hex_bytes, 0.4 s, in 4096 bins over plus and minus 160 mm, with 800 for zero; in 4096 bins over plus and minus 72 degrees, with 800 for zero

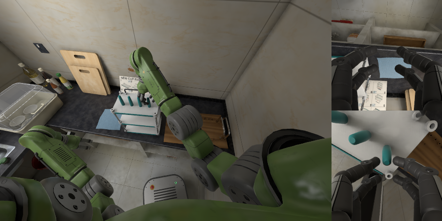R -99 501 435, 0 100 0, 86 0 51, 20, tips 18 -18 147, 18 18 146, -18 19 146, -18 -18 146. L -484 655 219, 2 97 23, -99 0 11, 32, tips 18 24 146, 18 -24 147, -18 -24 146, -18 24 146. Base. Camera 902, 0 81 58, 100 0 0

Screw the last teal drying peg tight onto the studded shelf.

80383582E7FF7FE66DD83800800800800800800800800800800800800800800800800800800BEF800800800800800800800800800800800800800800800
